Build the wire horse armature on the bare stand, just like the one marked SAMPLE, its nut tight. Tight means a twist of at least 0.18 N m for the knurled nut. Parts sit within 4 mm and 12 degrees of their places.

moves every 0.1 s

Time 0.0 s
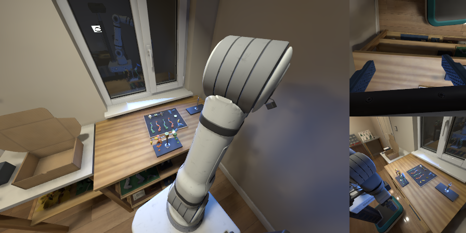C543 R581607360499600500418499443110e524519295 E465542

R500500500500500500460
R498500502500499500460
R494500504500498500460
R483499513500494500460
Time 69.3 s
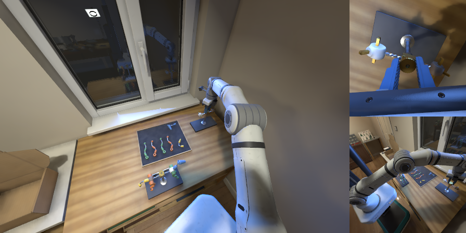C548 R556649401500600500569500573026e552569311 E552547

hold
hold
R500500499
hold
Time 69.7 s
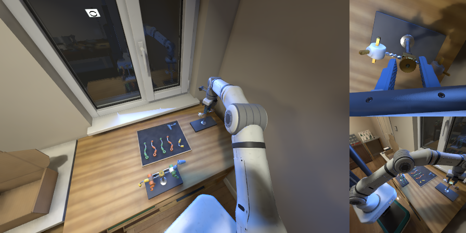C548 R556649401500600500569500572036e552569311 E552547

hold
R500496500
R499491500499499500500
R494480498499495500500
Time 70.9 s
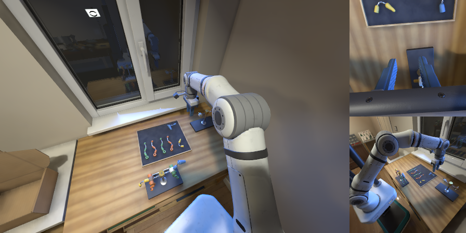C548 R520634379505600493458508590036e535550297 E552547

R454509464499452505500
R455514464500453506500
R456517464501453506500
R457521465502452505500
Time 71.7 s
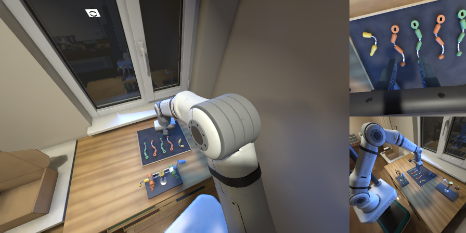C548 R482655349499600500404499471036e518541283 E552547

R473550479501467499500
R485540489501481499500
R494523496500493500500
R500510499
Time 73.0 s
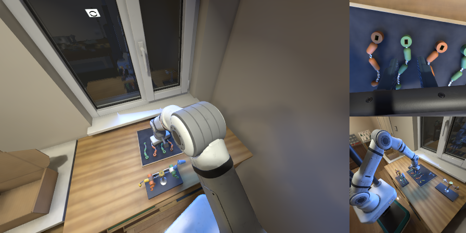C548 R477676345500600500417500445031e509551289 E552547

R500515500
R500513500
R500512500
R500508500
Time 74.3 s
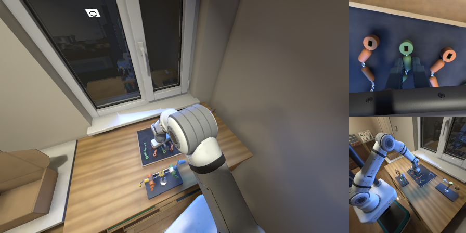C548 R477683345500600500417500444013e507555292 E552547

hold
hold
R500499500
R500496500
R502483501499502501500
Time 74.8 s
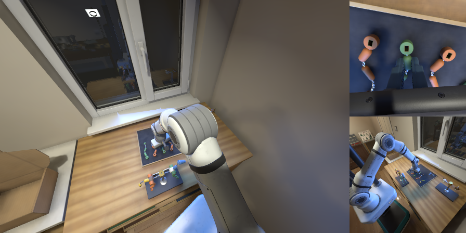C548 R477683345500600500417500444012e507555292 E552547

R506464503498507504500
R515454506495518509500
R525456508489530515500
R530464509485537521500
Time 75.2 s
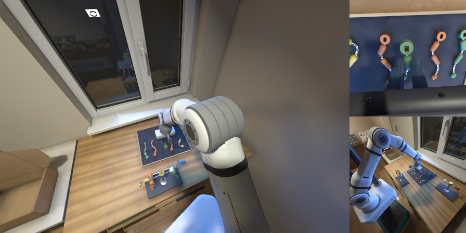C547 R483666347486599493406485469012e519546289 E552547

R531471509483539525500
R530477507483537527500
R528482507484536529500
R528486508485535530500
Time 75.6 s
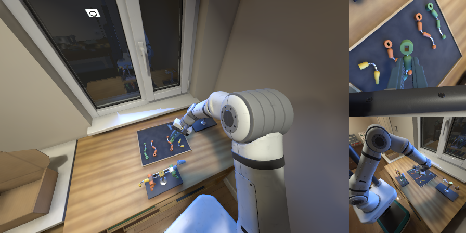C548 R495655350443582490420448529012e538542291 E552547

R528489509486535531500
R528493509487535532500
R528497510488535532500
R529501511488536531500
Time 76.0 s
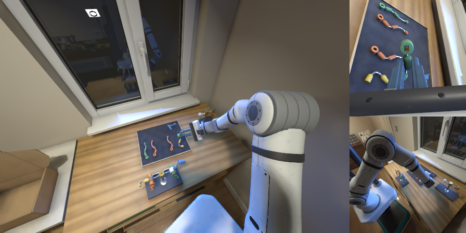C548 R508651355413546517478432570012e554546295 E552547

R530505513488537530500
R532509516488538529500
R535512521487539528500
R538513527487539528500
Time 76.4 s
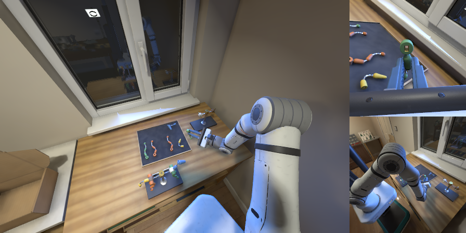C548 R523655362422515560547453574012e564557302 E552547

R540512533489538528500
R535509539491533525500
R524505545494525520500
R511501540498516514500
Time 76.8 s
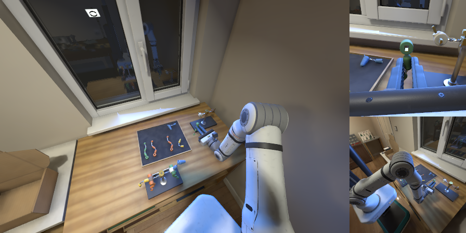C548 R538659378455502589588487545012e562567309 E552547

R500500526
R495499513500502502500
hold
hold
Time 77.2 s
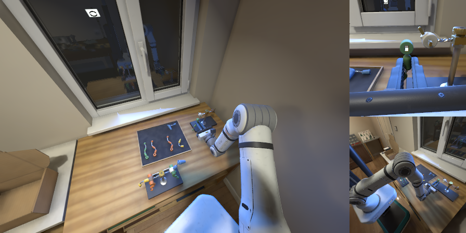C548 R538659386461500592592493539012e559569311 E552547

hold
hold
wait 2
R499499501
hold
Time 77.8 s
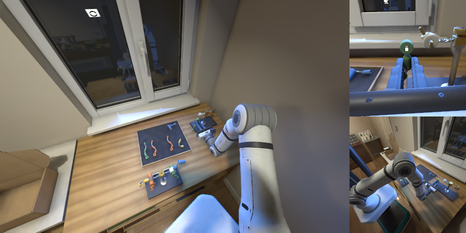C548 R538658386461500592592493539012e558569310 E552547

hold
R500500499
hold
R499500503
R498500508500500499500
R496500515
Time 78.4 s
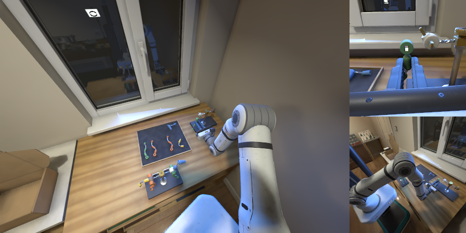C548 R537658387461500592592492539012e558569311 E552547

R494500523500500499500
R494501527500500499500
R495502528500500499500
R499501525
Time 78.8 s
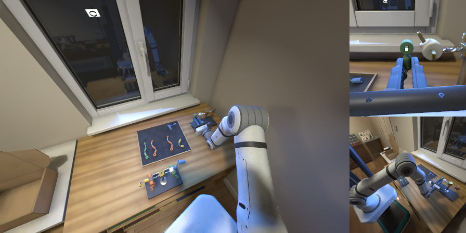C548 R535659399460500592591491540012e555572313 E552547

R505500521
R510499515
R513499508
R512498502
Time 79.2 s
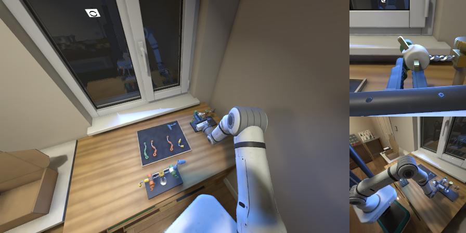C548 R538659405460500592591491540012e558575313 E552547

R508499498
R504499498
hold
hold
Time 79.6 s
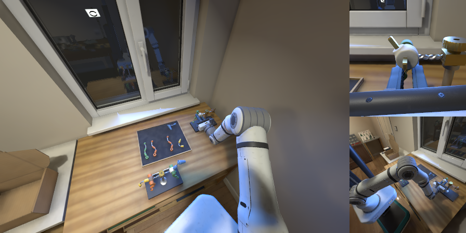C548 R541658405460500592591491540012e559574313 E552547

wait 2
R500499499501500499500
hold
R500500498501501500500
R501500497
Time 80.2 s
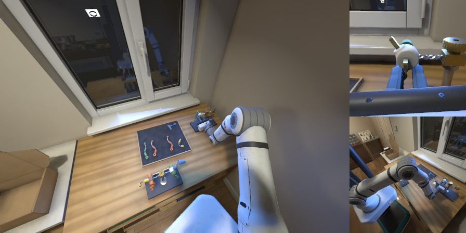C548 R541658405461499592592490539012e559574313 E552547

hold
R501500498
R500500498
hold
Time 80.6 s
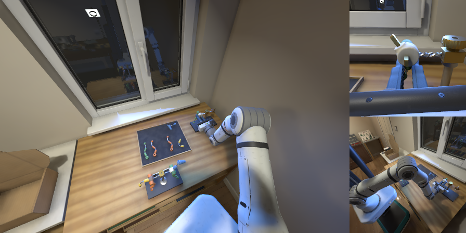C548 R541659404461499592592490538012e559574313 E552547

R500500499
hold
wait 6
R501500498
R501500497
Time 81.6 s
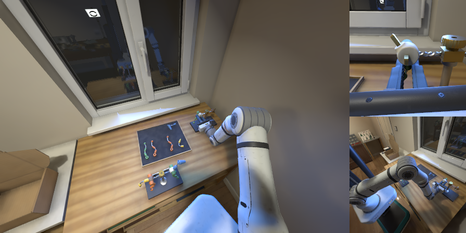C548 R541659403461499592592490539012e560574313 E552547

R502500496
R502500495
R502500495
R502500496
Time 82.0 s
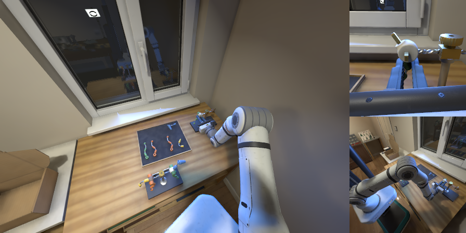C548 R542659401461499592592490539012e560574313 E552547

R501500497
R500500500
hold
hold
hold
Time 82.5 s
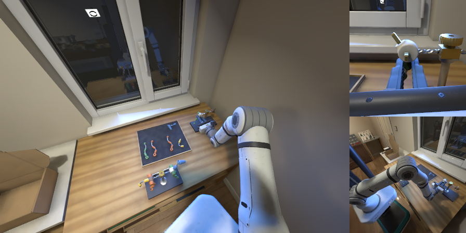C548 R542659401461499592592490539012e560574313 E552547

hold
hold
R500500500500500500514
hold
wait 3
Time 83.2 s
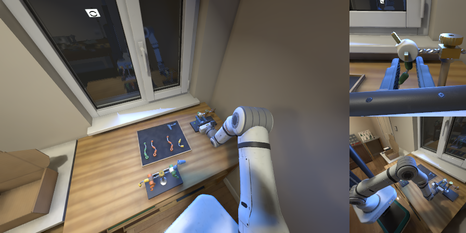C548 R542659401461499592592490539026e560574313 E552547

hold
R500500499
R501500496
R504500491
R508499482
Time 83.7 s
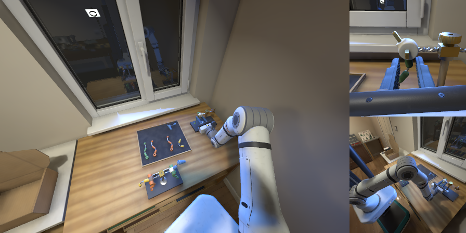C548 R543659399461499592592490539026e561573312 E552547

R509499472501498499500
R504498461501494497500
R495496454500487493500
R477489452501476487500
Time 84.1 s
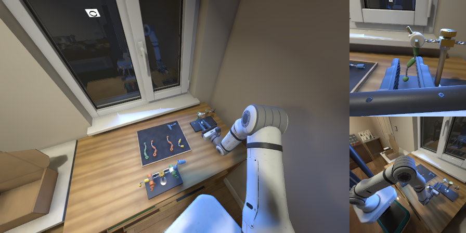C548 R544658383453501588587484547026e567568309 E552547

R462484454502467482500
R457483459502462478500
R459483466502461476500
R463485474501462473500
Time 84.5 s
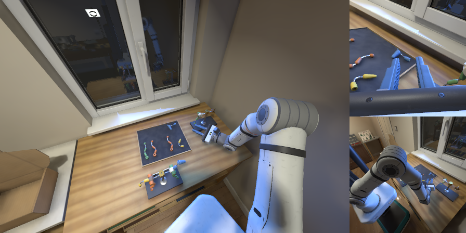C548 R527651366418520554544462581026e567554300 E552547

R466487480501464470500
R469490486501467467500
R471493490503470465500
R471496492505471465500
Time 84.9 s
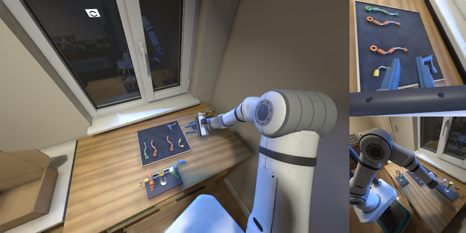C548 R513647359421560513480455587026e554542291 E552547

R471499492506472465500
R472505492508472466500
R474510491510471467500
R476518489510469469500
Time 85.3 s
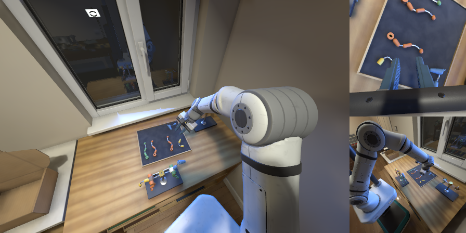C548 R501649355460591496427471562026e537538286 E552547

R479527489510469471500
R484540489509472475500
R488544491506477482500
R494535495503487490500
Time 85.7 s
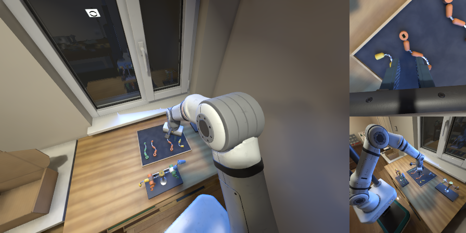C548 R494665350497600499403497523026e521544288 E552547

R499520499
R502508499
R501502499
hold
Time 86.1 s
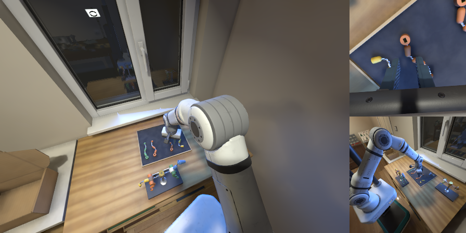C548 R493671350500600500402500520026e519547290 E552547

R500500500
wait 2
R500504500500500500505
R500509500
R500514500
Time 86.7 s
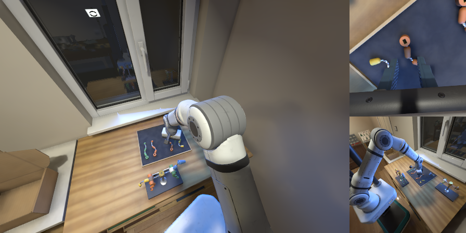C548 R493673350500600500402500520031e519548291 E552547

R501517500
R501517500
R500515500
R500513499
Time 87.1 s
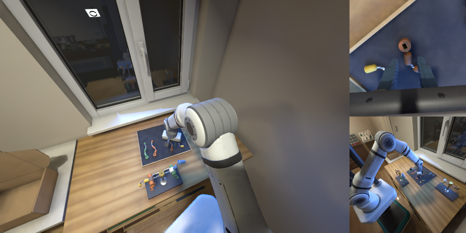C548 R493680350500600500402500520031e517552294 E552547

R500512499
R500508500
R500504500
R500501500
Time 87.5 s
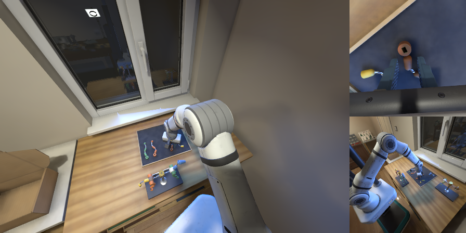C548 R493684350500600500402500520031e517554295 E552547

hold
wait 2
R500500500500500500469
hold
hold
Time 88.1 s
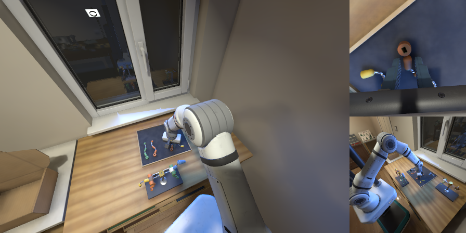C548 R493684350500600500402500520018e517554296 E552547

hold
hold
hold
R500498500
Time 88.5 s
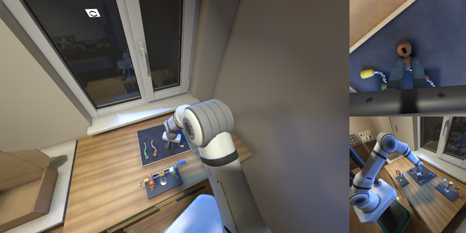C548 R493684350500600500402500520012e517554296 E552547

R500496500
R502484500499501501500
R505466501499504502500
R515455505496512505500
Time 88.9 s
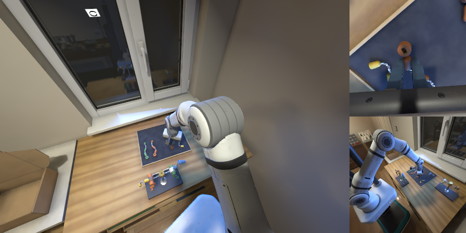C548 R495673350498600499403498525012e519550293 E552547

R529456509491524512500
R539465514488533518500
R542476516488536522500
R542484517489535525500
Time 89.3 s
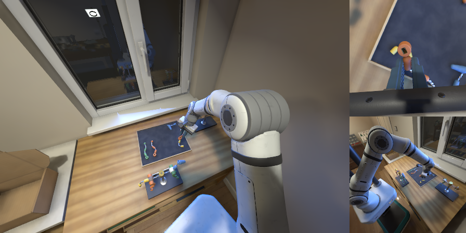C548 R511660356466594490429482568012e537544292 E552547

R543489519490535527500
R544491521491534528500
R545493521493534529500
R546495521496534529500
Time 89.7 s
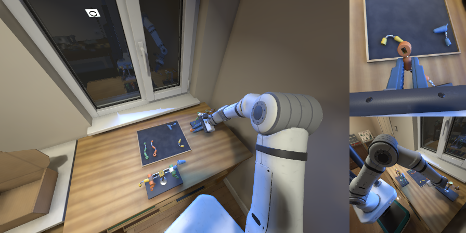C548 R531656365429570508483472595012e558548296 E552547

R548497520498534530500
R549499521499534530500
R549501521499534529500
R548503521499535529500
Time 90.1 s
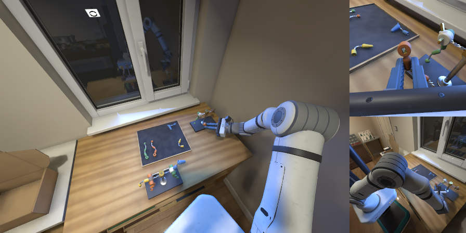C548 R552655375419535547543481588012e578557298 E552547

R547505523499536529500
R548506529499536528500
R549506537500535527500
R544504543500531524500
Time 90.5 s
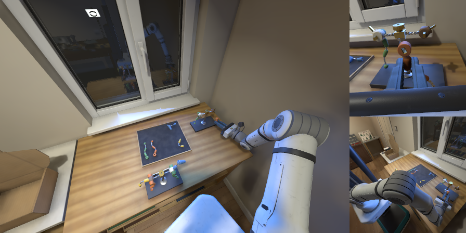C548 R574658389446507584584509554012e588569302 E552547

R532502548500524519500
R516500542501515512500
R503499526
R496499512500502501500
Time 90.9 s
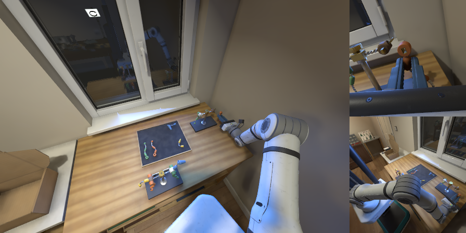C548 R581658403461498592590521538012e586578307 E552547

R495499505
hold
hold
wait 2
R499499500
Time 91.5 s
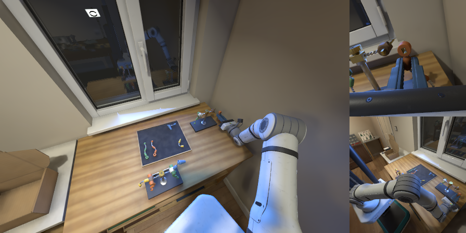C548 R580658404462499592590522538012e585578308 E552547

R499499501
hold
R499499500
hold
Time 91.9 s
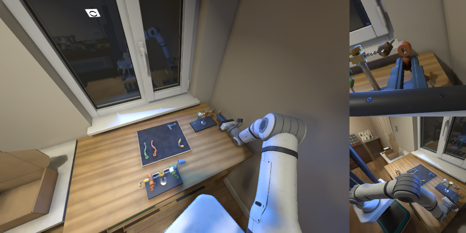C548 R580658404462499592590522538012e585578308 E552547

hold
R498500504500499500500
R495501510500498499500
R490501518
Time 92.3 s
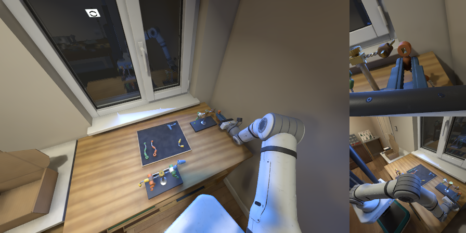C548 R579658406460499592590521539012e584579308 E552547

R486502524500498498500
R485502524499497498500
R484502521499497499500
R483501515
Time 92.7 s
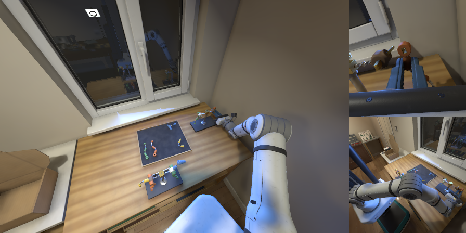C548 R572658416457501590588520542012e580584312 E552547

R481500509
R482498499498500504500
R485497492496500509500
R491497492497499509500
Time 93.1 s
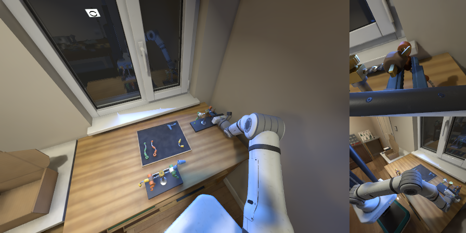C548 R565658417456500590587527542012e575582313 E552547

R496498495498499506500
R500499497499500503500
hold
hold
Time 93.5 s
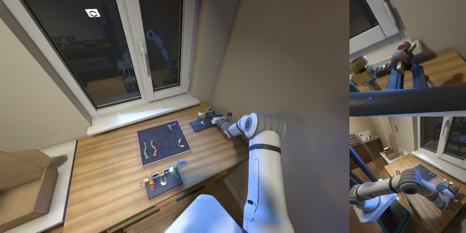C548 R564658415456500590585532542012e575582313 E552547

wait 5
R501500499
R501500497
R501500497501500499500
R501499498
